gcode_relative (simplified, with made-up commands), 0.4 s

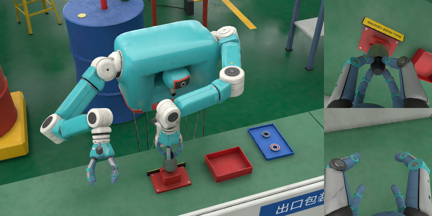R 494 -405 229, 65 -18 -74, -68 -57 -46, 89, tips 0 -51 123, 51 0 123, 0 51 123, -51 0 123. L 398 -129 163, 0 -1 -100, -91 41 0, 28, tips 0 20 123, 20 0 124, 0 -21 124, -21 0 124. Base. Camera 1435 -474 1304, -73 23 -64, 32 95 -4

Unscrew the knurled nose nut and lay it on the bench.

T1 G91 G1 X0.0 Y0.0 Z0.0 A0.0 B0.0 C0.0 S89.5
T2 G91 G1 X0.0 Y0.4 Z1.0 A0.1 B0.0 C45.5 S8.2
T2 M100 (thumb) 0.0 -26.0 -14.8
T2 M100 (index) -34.5 0.0 -23.0
T2 M100 (middle) 0.0 33.9 -23.8
T2 M100 (ring) 28.8 0.0 -22.6
